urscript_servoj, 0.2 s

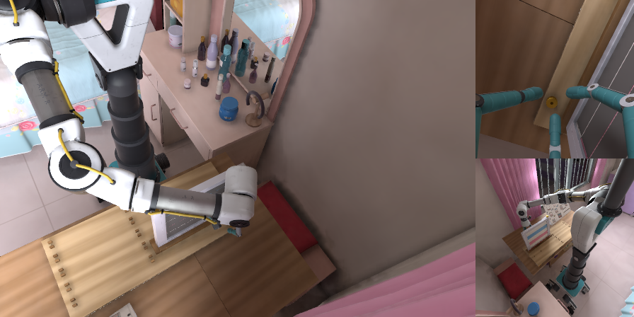R joints 68 9 -85 62 -107 81 62, 544 84 132, -4 3 -100, -99 14 5, 35, tips 0 -24 199, 20 12 200, -20 12 200. Torso joints 484. Base. Camera 804 -235 1109, -38 41 -83, 56 82 15
servoj([1.1818, 0.1500, -1.4909, 1.0838, -1.8738, 1.4093, 1.0832])
rq_move(204)
set_thumb([0.000, -0.024, 0.199])
set_index([0.020, 0.012, 0.200])
set_middle([-0.020, 0.012, 0.200])
set_torso([0.484])
set_base([0.000, 0.000, 0.0000])

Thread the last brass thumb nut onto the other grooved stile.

servoj([1.1189, 0.0370, -1.5176, 0.9525, -1.9187, 1.3328, 1.0798])
set_index([0.021, 0.011, 0.200])
set_base([0.000, 0.000, -0.0001])
